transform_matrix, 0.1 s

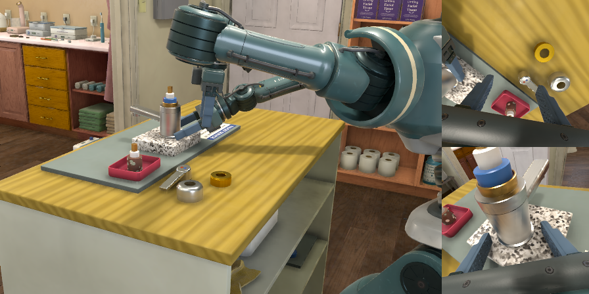R 601 266 57, 40 80 -44, 89 -45 0, 81. L 417 305 144, 7 9 -99, -84 54 -1, 70. Base. Camera -461 952 442, 74 -59 -32, -61 -79 3
right matrix: 0.195 0.894 0.404 0.601 0.389 -0.448 0.805 0.266 0.900 0.000 -0.435 0.057; gripper: 0.081
left matrix: -0.533 -0.843 0.069 0.417 -0.838 0.538 0.092 0.305 -0.115 -0.008 -0.993 0.144; gripper: 0.070
base: 0.000 0.000 0.000

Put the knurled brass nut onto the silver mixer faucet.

right matrix: 0.199 0.897 0.395 0.599 0.413 -0.442 0.796 0.266 0.889 0.004 -0.459 0.045
left matrix: -0.208 -0.978 0.017 0.375 -0.977 0.209 0.045 0.308 -0.048 -0.007 -0.999 0.107
